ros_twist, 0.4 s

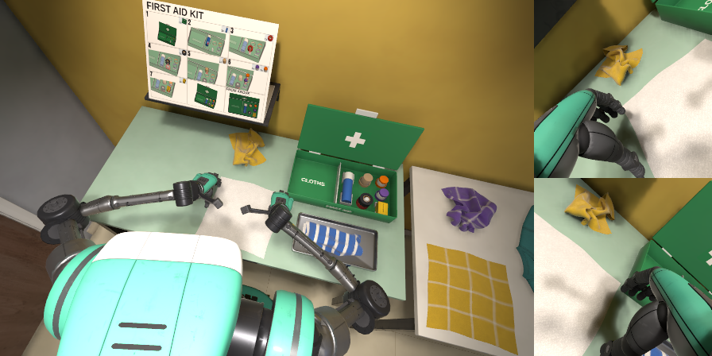R 431 -115 106, 0 0 -100, 100 4 0, 80, tips 16 -2 124, 21 92 126, 4 94 125, -13 94 122, -28 96 106. L 434 127 108, 0 0 -100, -99 12 0, 78, tips 15 0 125, 21 -92 126, 4 -95 126, -12 -93 121, -28 -97 106. Base. Camera 53 -128 1019, 48 7 -87, 24 -97 5

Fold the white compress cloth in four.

right_twist: {linear: {x: -0.018, y: 0.011, z: -0.100}, angular: {x: 0.02, y: 0.00, z: -0.07}}
right_gripper: {position: 0.068}
right_thumb: {thumb_x: -0.002, thumb_y: 0.017, thumb_z: 0.001}
right_index: {index_x: 0.000, index_y: -0.008, index_z: 0.002}
right_middle: {middle_x: 0.000, middle_y: -0.004, middle_z: 0.000}
right_ring: {ring_x: 0.000, ring_y: -0.005, ring_z: 0.000}
right_little: {little_x: -0.001, little_y: -0.004, little_z: 0.001}
left_twist: {linear: {x: -0.017, y: 0.000, z: -0.101}, angular: {x: 0.00, y: -0.02, z: 0.02}}
left_gripper: {position: 0.074}
left_thumb: {thumb_x: 0.000, thumb_y: 0.005, thumb_z: 0.002}
left_index: {index_x: 0.000, index_y: 0.007, index_z: 0.001}
left_middle: {middle_x: 0.000, middle_y: 0.003, middle_z: 0.000}
left_ring: {ring_x: 0.000, ring_y: 0.000, ring_z: 0.000}
left_little: {little_x: 0.001, little_y: 0.004, little_z: 0.002}
cmd_vel: {linear: {x: 0.000, y: 0.000}, angular: {z: 0.000}}
